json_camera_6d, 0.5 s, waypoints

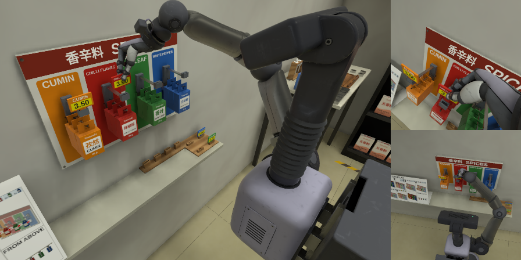R -195 -147 611, -35 91 23, -78 -42 47, 0, tips 12 32 106, 18 44 106, 4 46 105, -11 45 102. Base. Camera 1522, 4 -81 -58
{"arm": {"position": [-0.195, -0.147, 0.611], "rotation": [-0.519, 0.012, -0.855, -0.779, -0.419, 0.467], "gripper": 0.000, "thumb": [0.012, 0.032, 0.106], "index": [0.018, 0.044, 0.106], "middle": [0.004, 0.046, 0.105], "ring": [-0.011, 0.045, 0.102]}, "base": [0.000, 0.000, 0.000]}

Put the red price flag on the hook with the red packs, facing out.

{"arm": {"position": [-0.194, -0.137, 0.619], "rotation": [-0.572, -0.042, -0.819, -0.750, -0.378, 0.543], "gripper": 0.000, "thumb": [0.013, 0.041, 0.103], "index": [0.018, 0.042, 0.105], "middle": [0.004, 0.045, 0.105], "ring": [-0.011, 0.043, 0.102]}, "base": [0.000, 0.000, 0.000]}
